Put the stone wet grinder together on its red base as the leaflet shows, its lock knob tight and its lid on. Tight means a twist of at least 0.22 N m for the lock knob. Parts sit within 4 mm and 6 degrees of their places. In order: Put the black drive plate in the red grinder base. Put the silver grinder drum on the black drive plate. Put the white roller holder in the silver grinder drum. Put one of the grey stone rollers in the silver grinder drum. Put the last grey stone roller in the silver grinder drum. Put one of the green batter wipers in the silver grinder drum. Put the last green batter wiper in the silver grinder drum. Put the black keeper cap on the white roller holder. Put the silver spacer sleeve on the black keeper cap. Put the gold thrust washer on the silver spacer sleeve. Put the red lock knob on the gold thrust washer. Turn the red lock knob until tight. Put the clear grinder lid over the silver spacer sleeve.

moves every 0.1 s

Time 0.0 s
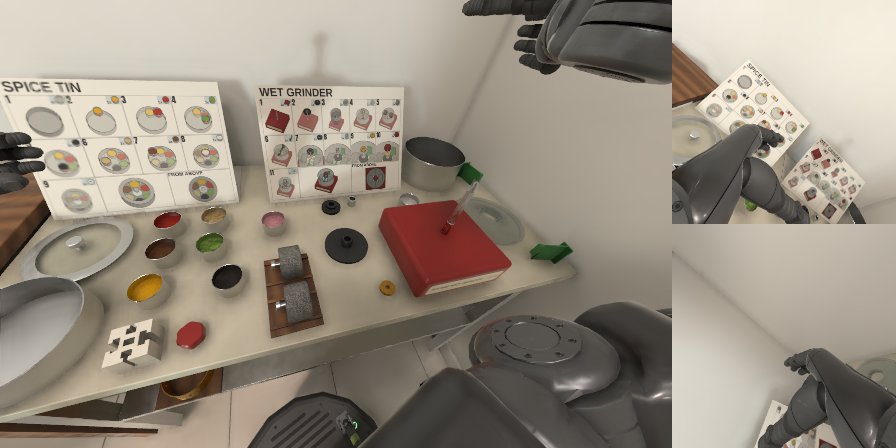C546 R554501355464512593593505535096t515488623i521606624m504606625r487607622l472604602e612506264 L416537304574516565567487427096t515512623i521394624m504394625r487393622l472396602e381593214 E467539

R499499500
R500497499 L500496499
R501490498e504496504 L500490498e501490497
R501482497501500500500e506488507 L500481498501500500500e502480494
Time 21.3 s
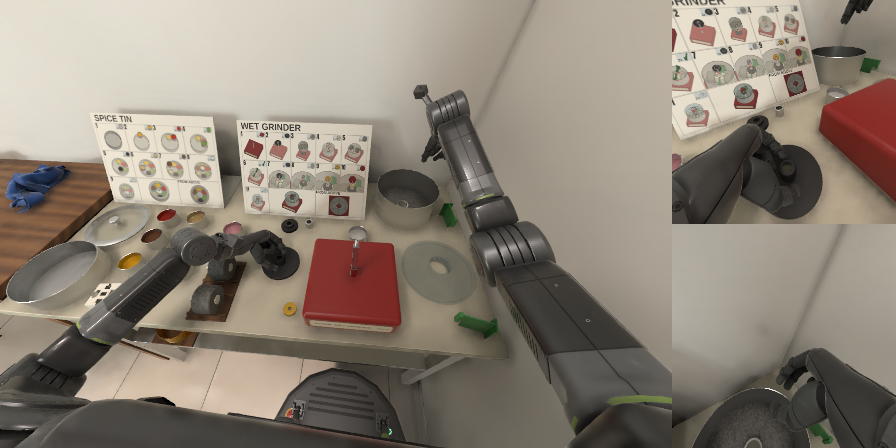C549 R568594404484594530588500548024t515528624i524566625m506567626r490541566l479539560e568579305 L455637340550585485472500404023t515480625i515427625m506457574r490460566l479461560e381604259 E507547

Lt500495500i500505500
Lt500496500i500505500
Lt500495500i500505500
Lt500495500i500505500
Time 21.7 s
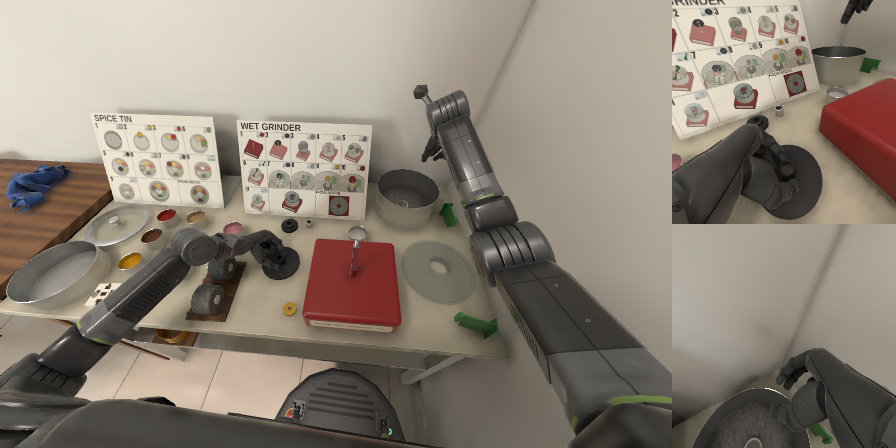C549 R568594404484594530588500548024t515528624i524566625m506567626r490541566l479539560e568579305 L455637340550585485472500404015t516475625i515432626m506457574r490460566l479461560e381604259 E507547

Lt500495500i499500500
Lt500496499i500504499
Lt500489497i501512497m500500498r500500498l500500498
Lt501483494i503519494m500500497r500500497
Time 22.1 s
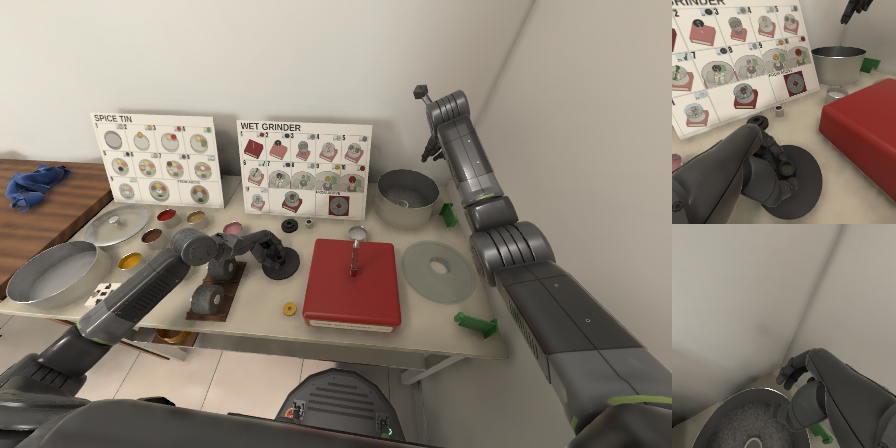C549 R568594404484594530588500548024t515528624i524566625m506567626r490541566l479539560e568579305 L455637340550585485472500404012t515472625i515433625m506457574r490460566l479461559e381604259 E507547

Lt501481494i503521493m500500497l501500497
L501493499t502480494m500500497r500500497
L501482499m500500497r500500497l501499497
L502467499500502500500m500500497
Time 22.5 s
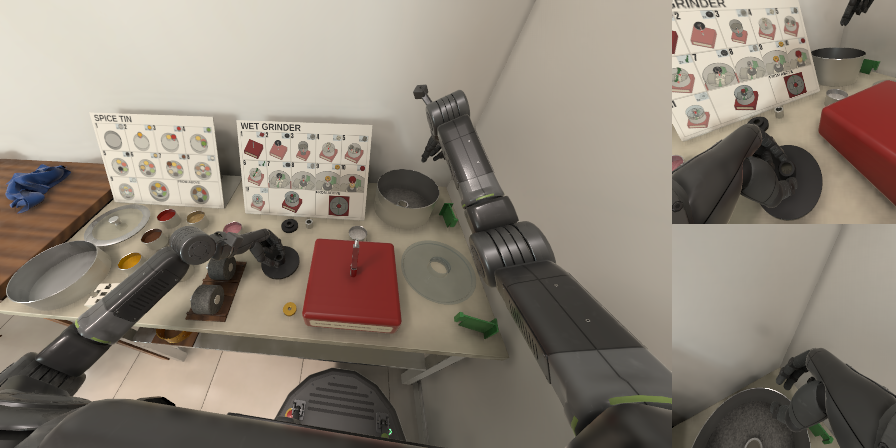C549 R568594404484594530588500548024t515528624i524566625m506567626r490541566l479539560e568579305 L455634340551585485472500404011t515472624i515434625m507457570r490460562l479461556e380603259 E507547

L504455498500504500500m500500497r500500497l500500498
L506446498500506500500m500500497l500500498
L508442497500508500500m500500497r500499497l500500498
L510440497500509500500
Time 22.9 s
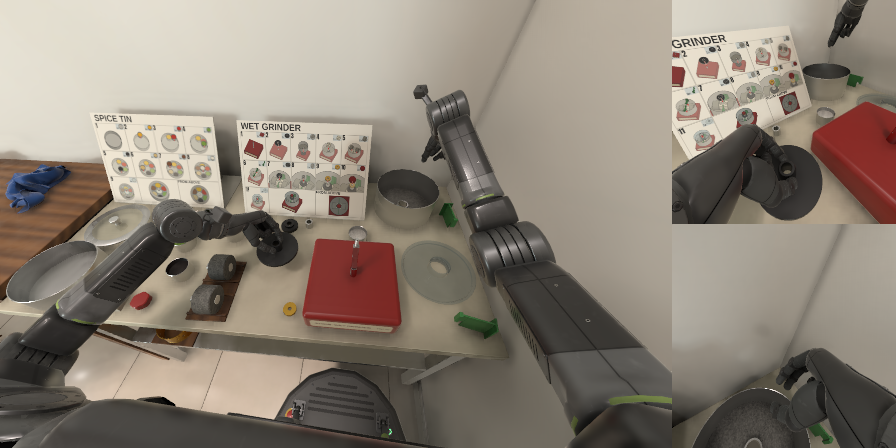C549 R568594404484594530588500548024t515528624i524566625m506567626r490541566l479539560e569579305 L457615340549585482465500406011t515472624i515434625m507457566r490460559l479460553e378597267 E507547

L511440496500509500500m500500497r500499498l500499498
L513441495500509500500
L517443493500510500500
L526448490500511500500m500498499r499499499l500499499
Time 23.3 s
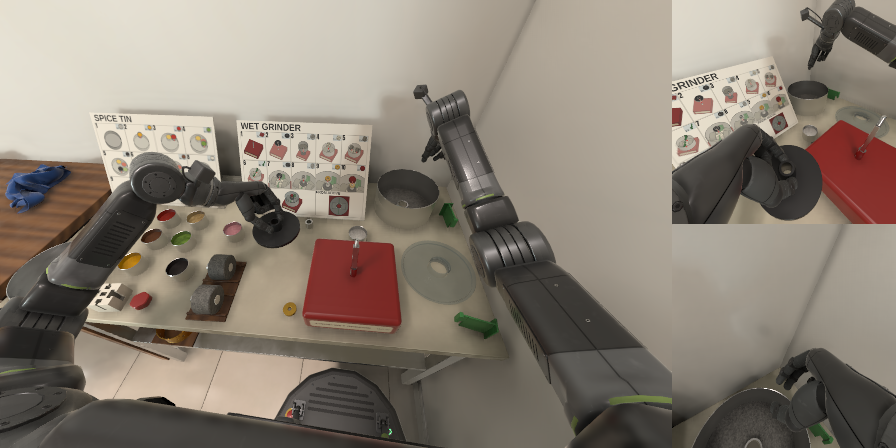C549 R568594404484594530588499547024t515528624i524566625m506567626r490541566l479539560e569579304 L462593338546585476453500412011t515472624i515434625m507457563r490459557l478459552e380591280 E507547

L535454487500512499500
L543464483500512499500
L549476481500511500500r500498499
L554487479500510500500
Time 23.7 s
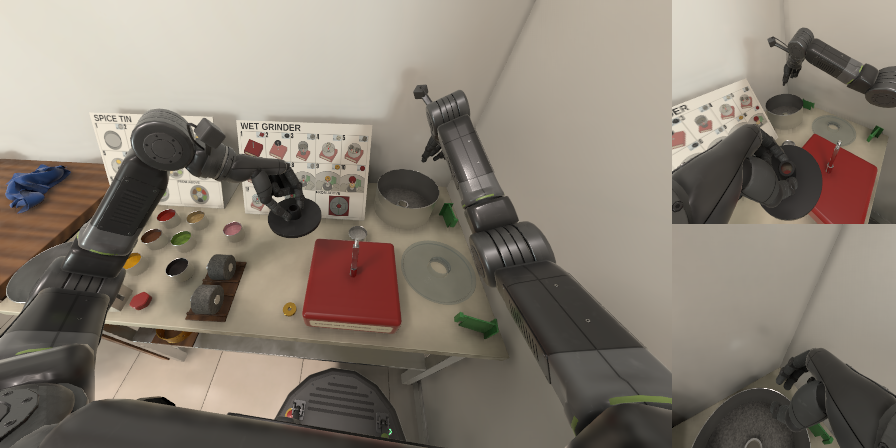C549 R568594404484594530588500547024t515528624i524566625m506567626r490541566l479539560e568579304 L477578332542585469440500420012t515472624i515434625m507455563r490458556l478458551e390588296 E507547

L557495478500510500500e542506530
L554500478500509500500
L550501480500508500500
L541502484500506499500
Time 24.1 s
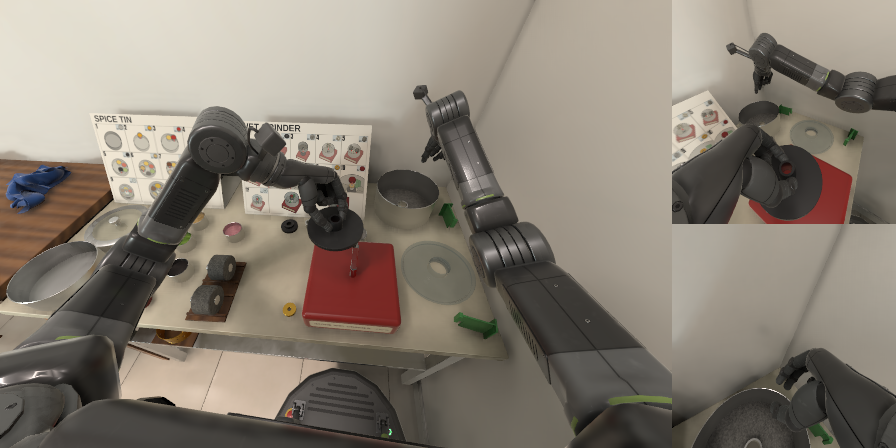C549 R568595404484594530588500547024t515528624i524566625m506567626r490541566l479539560e568579304 L498578323537585463430500428012t515472624i515434625m507455563r490457556l478458551e406589306 E507547

L529503488500504499500
L516504493
hold
hold
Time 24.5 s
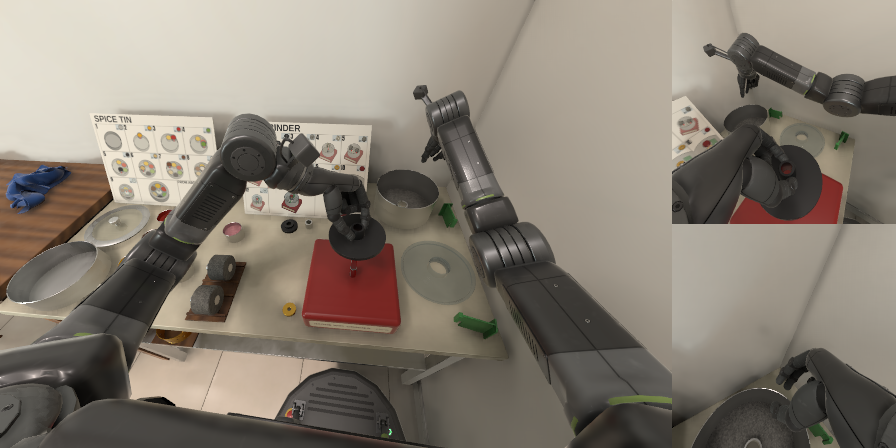C549 R568595404484594530588500548024t515528624i524566625m506567626r490541566l479539560e568579304 L506579320536585462428500431012t515472624i515434625m507455563r490457556l478458551e413591309 E507547

hold
hold
hold
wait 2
L499499498
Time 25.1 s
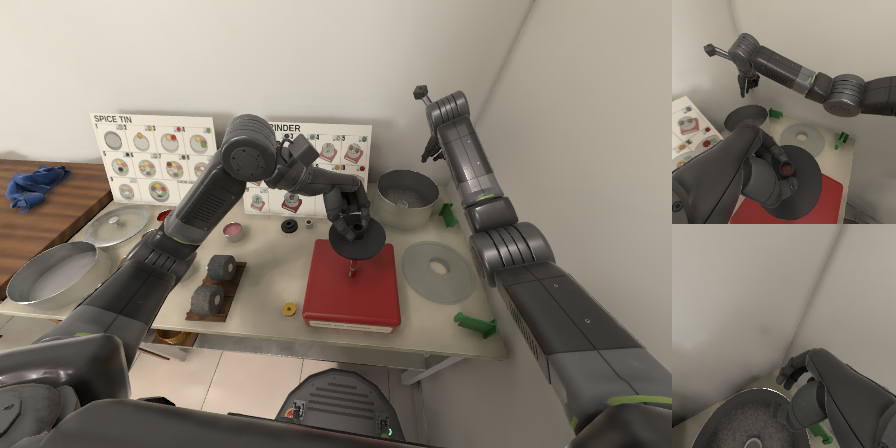C549 R568595404484594530588500548024t515528624i524566625m506567626r490541566l479539560e568579304 L506579320537585462428500431012t515472624i515434625m507455563r490457556l478458551e412591309 E507547

hold
hold
hold
L501506499
L501512498501500501500
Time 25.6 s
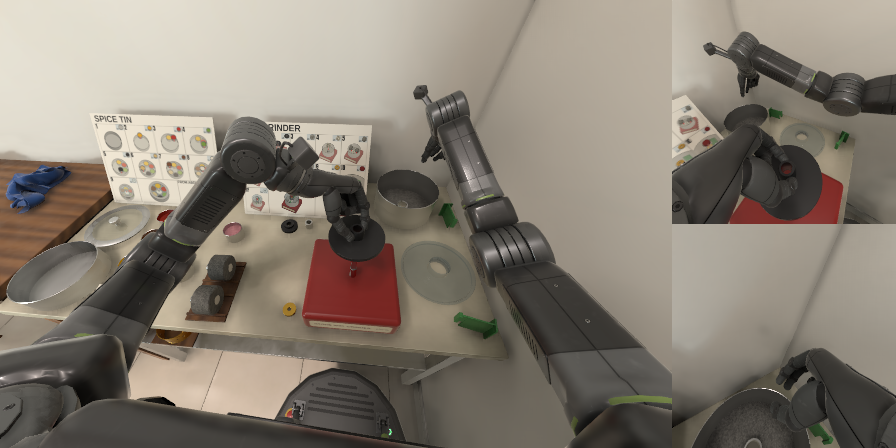C549 R568595404484594530588500548024t515528624i524566625m506567626r490541566l479539560e568579304 L506581320536585462428500431012t515472624i515434625m507455563r490457556l478458551e412591308 E507547

L501516498
L500514498
L500512499
L500508499
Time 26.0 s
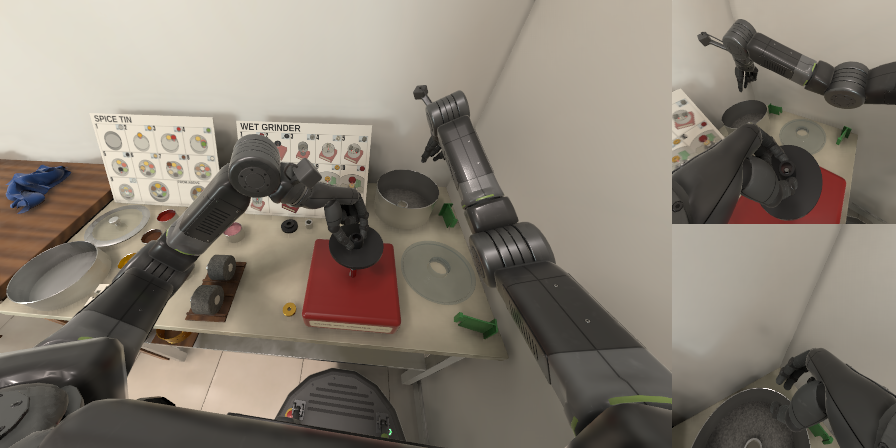C549 R568595404484594530588500548024t515528624i524566625m506567626r490541566l479539560e568579304 L506586320536585462428500431012t515472624i515434625m507455563r490457556l478458551e411594306 E507547

L500504499
hold
hold
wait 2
L500506499501500500500
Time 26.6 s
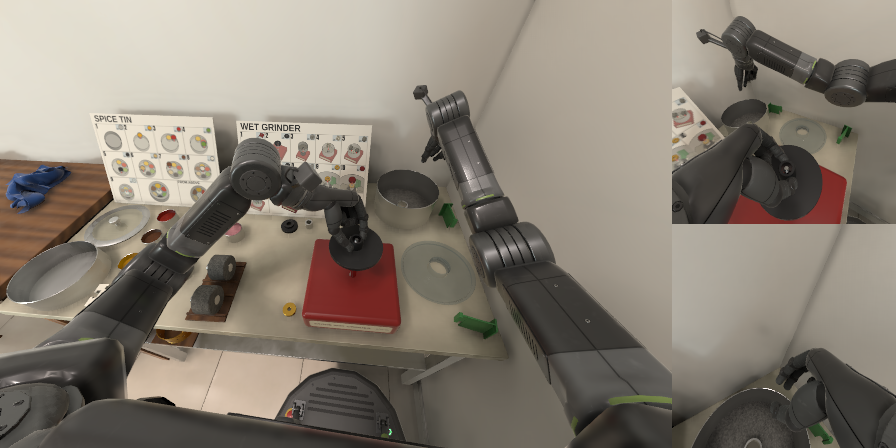C549 R568595404484594530588500548024t515528624i524566625m506567626r490541566l479539560e568579304 L506588320536585463428500431012t515472624i515434625m507455563r490457556l478458551e410595305 E507547

L500515500
L500524499
L500528499
L500529499
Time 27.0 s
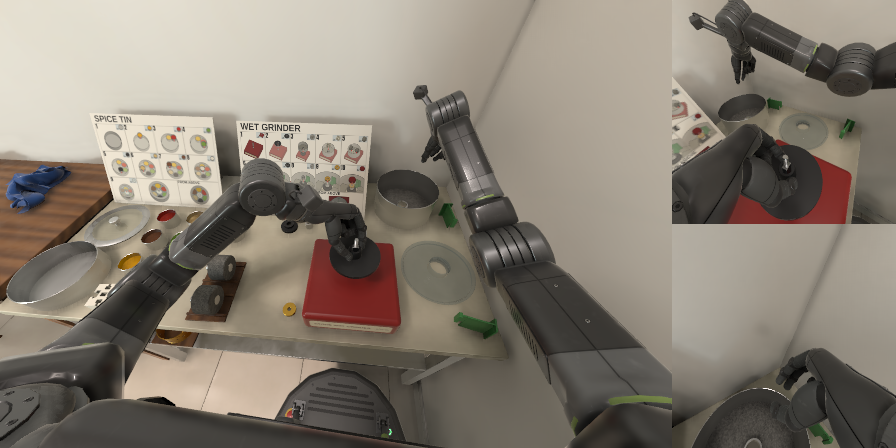C549 R568595404484594530588500548024t515528624i524566625m506567626r490541566l479539560e568579304 L506598320536586463428500431012t515472624i515434625m507455563r490457556l478458551e409599301 E507547

L500528499
L500524499
L500518499
L500513499
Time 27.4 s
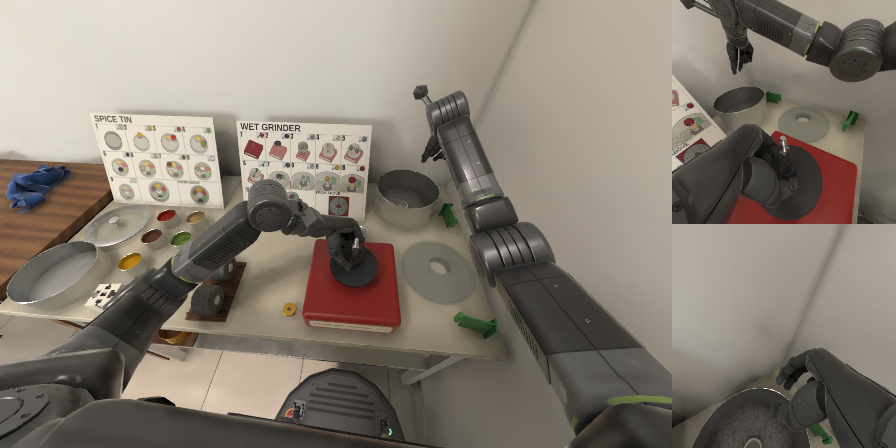C549 R568595404484594530588500548024t515528624i524566625m506567626r490541566l479539560e568579304 L506607320536586463428501431012t515472624i515434625m507455563r490457556l478458551e407604296 E507547

L500508499
L500504499
hold
hold
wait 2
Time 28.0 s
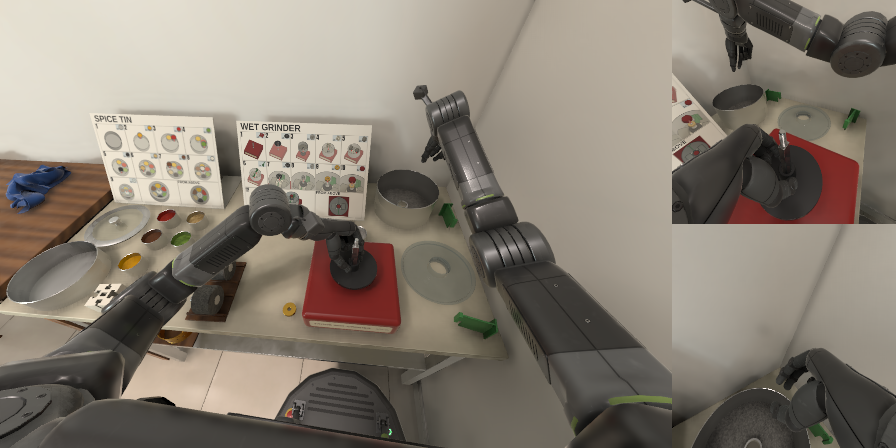C549 R568595404484594530588500548024t515528624i524566625m506567626r490541566l479539560e568579304 L506609320536586463428500431012t515472624i515434625m507455563r490457556l478458551e406605295 E507547

L501506499
L501514499
L500518499499500500500
L500516499
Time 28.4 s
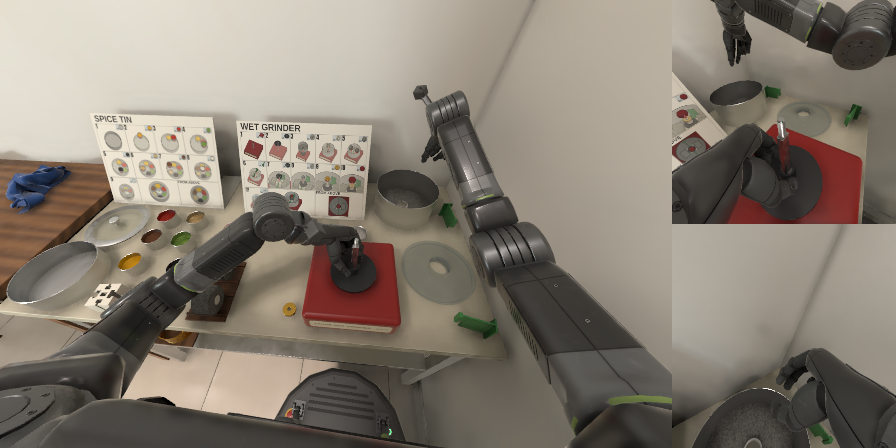C549 R568595404484594530588500548024t515528624i524566625m506567626r490541566l479539560e568579304 L506614320536585462428500431012t515472624i515434625m507455563r490457556l478458551e406606293 E507547

L500511499
L500508499
L500504499
hold
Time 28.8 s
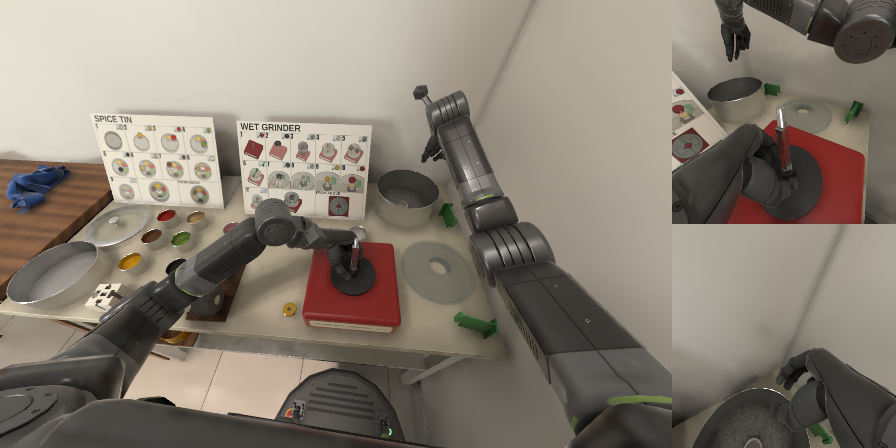C549 R568595404484594530588500548024t515528624i524566625m506567626r490541566l479539560e568579304 L506617320536585462428500431012t515472624i515434625m507455563r490457556l478458551e405607291 E507547

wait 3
Lt500490497i501510497
Lt499500500i500501500
Lt500501500i500499500
Lt500501500i500498500
Lt500502500i500498500
L500499499t500503500i500498500
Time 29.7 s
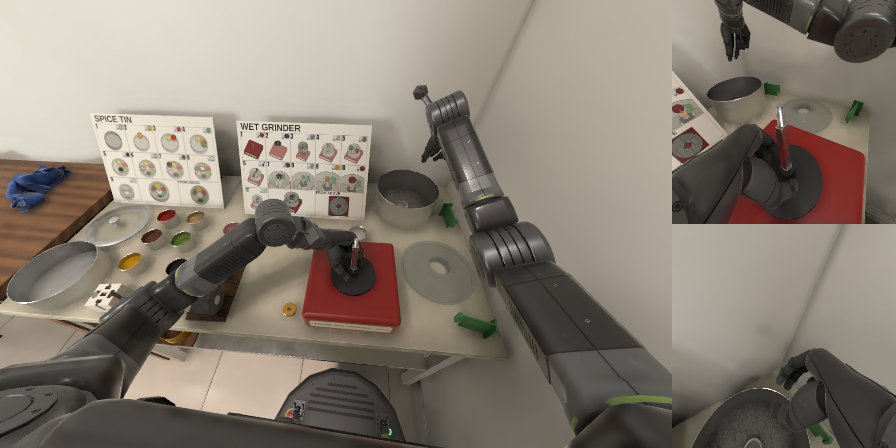C549 R568595404484594530588500548024t515528624i524566625m506567626r490541566l479539560e568579304 L506618320536585462428500431016t515474624i515431625m507455563r490457556l478458551e405608291 E507547

Lt500509500i500492500m500501504r500502504l500501503
Lm500501506r500501503
Lm500500506r500502507l501502506
Lt500502500m500500506r500500504l500501503
